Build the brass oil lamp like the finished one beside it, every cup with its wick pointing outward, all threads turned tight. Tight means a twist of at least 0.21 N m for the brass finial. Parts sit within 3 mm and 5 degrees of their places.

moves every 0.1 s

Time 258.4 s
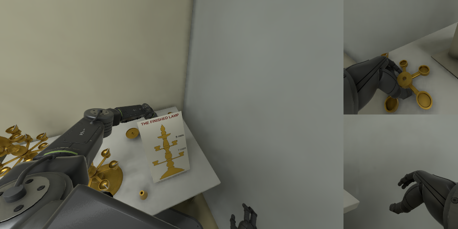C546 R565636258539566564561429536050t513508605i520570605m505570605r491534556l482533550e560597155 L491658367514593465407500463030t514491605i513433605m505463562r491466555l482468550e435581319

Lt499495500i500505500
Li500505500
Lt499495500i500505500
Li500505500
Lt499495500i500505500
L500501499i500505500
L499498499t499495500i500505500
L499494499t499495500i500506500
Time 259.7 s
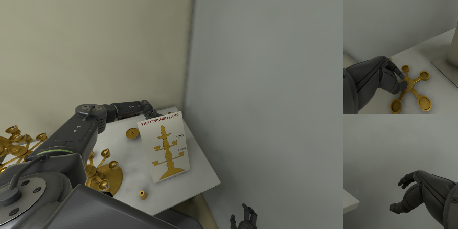C546 R565636257539566564561429536050t513508605i520570605m505570605r491534556l482533550e560597155 L491650367514593465407500462000t514467601i515458600m505463560r492466554l482467549e431576319

Lt499506502i498492503m500500501r500500501l500500501
Lt499506503i498492505
Lt499504503
Lt500499501i500501501
Lt500496500i500504500
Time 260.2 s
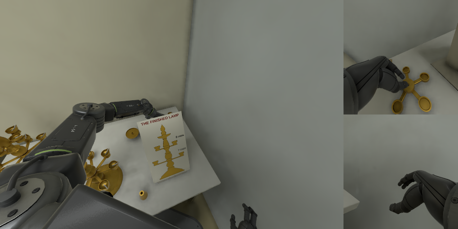C546 R565636257539566564561429536050t513508605i520570605m505570605r491534556l482533550e560597155 L491649367514593465407500463002t513472604i513452605m505463562r492466555l482467550e430574319

Lt500495500i501505500
Lt500495500i501505500
Lt500496500i501504500
Lt500507500i499492500
Lt500513500i499485500
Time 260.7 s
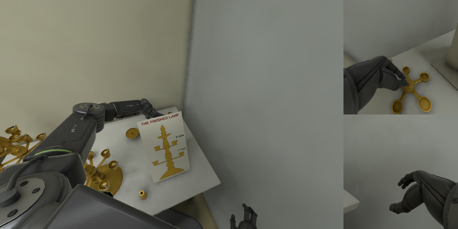C546 R565636257539566564561429537050t513508605i520570605m505570605r491534556l482533550e560597155 L491649367514593465407500463000t513470604i514453606m505463562r492466555l482467550e430574319

Lt500518500i499480500
L500500499t500519500i499480500
Lt500516500i499484500
hold
hold
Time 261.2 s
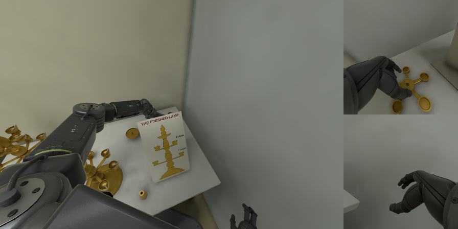C546 R565636257539566564561429537050t513508605i520570605m505570605r491534556l482533550e560597155 L491649367514593465407500463035t513493605i512428606m505463562r492466555l482467550e430574319

hold
hold
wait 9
L500505500
L499515502
L499523501
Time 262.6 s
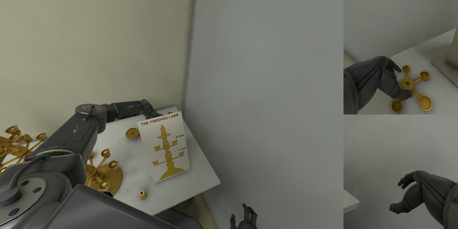C546 R565636257539566564561429537050t513508605i520570605m505570605r491534556l482533550e560597155 L491652367514593465407500463036t513494605i512427606m505463562r492466555l482467550e431576320

L500526498
L500521496
L501513497
hold
L501501499
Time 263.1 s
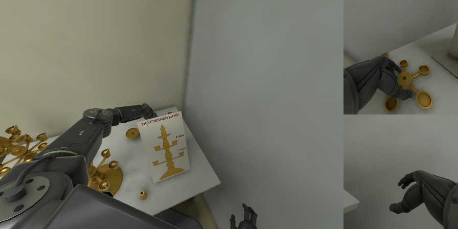C546 R565636257539566564561429536050t513508605i520570605m505570605r491534556l482533550e560597155 L491658367514593465407500462036t513494605i512428606m505463562r492466555l482467550e435581319

Lt500492500i500505500l500500499
Lt501483499i501513499m500500498r500500498l500500498
Lt501473496i502523497m500500497l501500498
L500500499t503463488i504535489r500500497l501500498
L500499499t503463484i504534485m500500497l501499498
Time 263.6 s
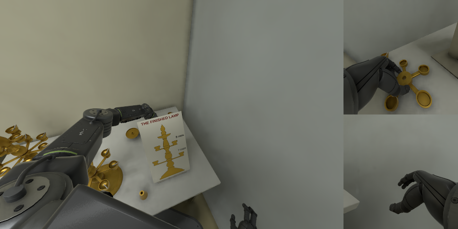C546 R565636257539566564561429536050t513508605i520570605m505570605r491534556l482533550e560597155 L491658367514593465407500462017t514481604i513439605m505463559r492466553l482467548e435581319

Lt503463484i505535484r500500498
Lt503466486i504533486m500500497r500500498l500500498
Lt503465485i504534485r500500498l500500498
Lt502472490i503528490m500500497r500500498
Lt502480494i502520494r500500498l500500498
Lt501483495i502516496m500500498r500499498
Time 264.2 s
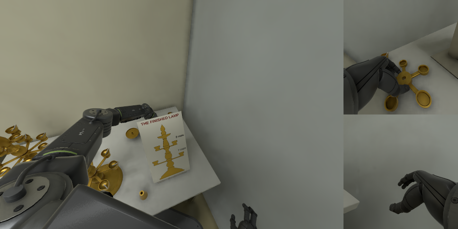C546 R565636257539566564561429537050t513508605i520570605m505570605r491534556l482533550e560597155 L491658367514593465407500463018t513481604i512438605m505463554r492466549l482466544e435580319

Lt502479494i503520495m500499498r500499498l500499498
Lt501483496i502517496
Lr500499499
hold
Lt501482495l500499500
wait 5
L500499499
L500498498
hold
hold
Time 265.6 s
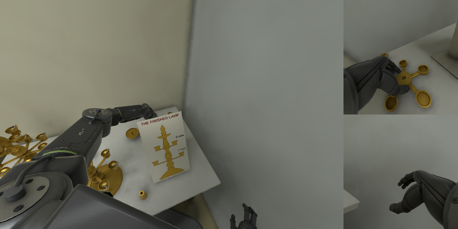C546 R565636257539566564561429537050t513508605i520570605m505570605r491534556l482533550e560597155 L491658366514593465407500463018t513481604i512438605m505462553r492465547l482465543e434580319

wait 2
L500498499
L500496499t502478494i503521494r500499499
L500494499t503475492i504525492
L500492499t503471489i505528490
L500488499t503468487i505532488
